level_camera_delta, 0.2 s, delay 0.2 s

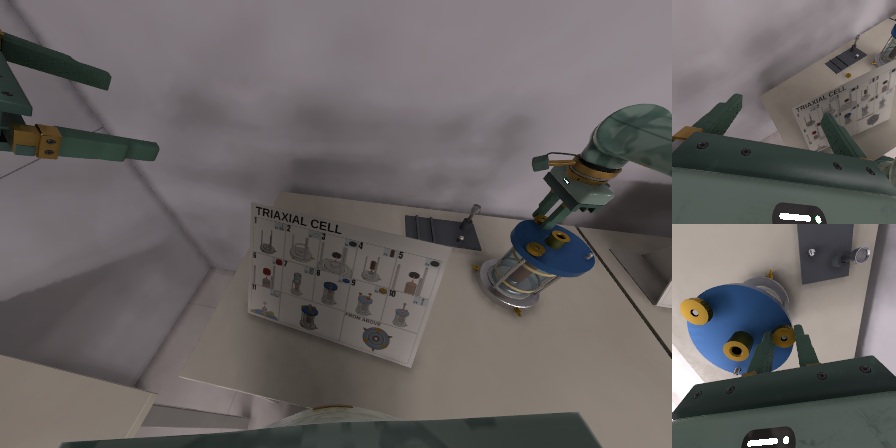R 495 383 371, 0 100 -1, 13 1 99, 28. L -246 100 263, 42 57 71, 62 39 -68, 110. Base. Camera 1447, 0 73 68, 100 0 0

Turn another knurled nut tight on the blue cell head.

R500499499500549499515 L500500500 B500500500
